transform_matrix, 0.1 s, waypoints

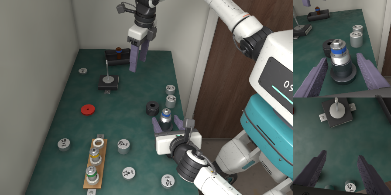R 424 -407 934, 8 -9 -99, -71 -70 1, 70. L 395 -181 836, -15 -91 -39, -99 17 0, 66. Base. Camera 657 290 1428, -27 -69 -67, -94 33 4
right matrix: 0.695 -0.715 0.080 0.424 -0.709 -0.699 -0.092 -0.407 0.122 0.008 -0.993 0.934; gripper: 0.070
left matrix: -0.064 -0.986 -0.153 0.395 -0.380 0.166 -0.910 -0.181 0.923 0.000 -0.386 0.836; gripper: 0.066
base: 0.000 0.000 0.000

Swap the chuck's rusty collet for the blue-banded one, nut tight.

right matrix: 0.927 -0.373 0.046 0.417 -0.372 -0.928 -0.019 -0.329 0.049 0.000 -0.999 0.923
left matrix: -0.036 -0.994 -0.099 0.396 -0.342 0.105 -0.934 -0.180 0.939 0.000 -0.344 0.830
base: 0.001 0.000 0.000
